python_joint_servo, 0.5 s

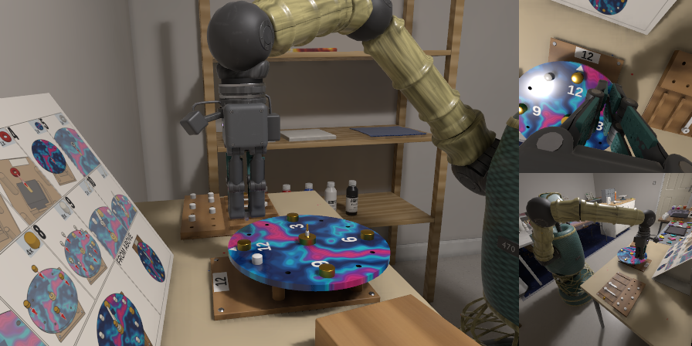R joints 139 5 46 77 -33 -78 50, 782 77 101, 0 -1 -100, -9 -100 1, 7. Torso joints 247. Camera 889 598 284, -23 -94 -25, -97 24 -2
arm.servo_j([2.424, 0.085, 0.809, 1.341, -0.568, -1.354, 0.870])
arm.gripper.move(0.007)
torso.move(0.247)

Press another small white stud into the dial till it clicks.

arm.servo_j([2.418, 0.077, 0.807, 1.353, -0.566, -1.330, 0.881])
arm.gripper.move(0.006)
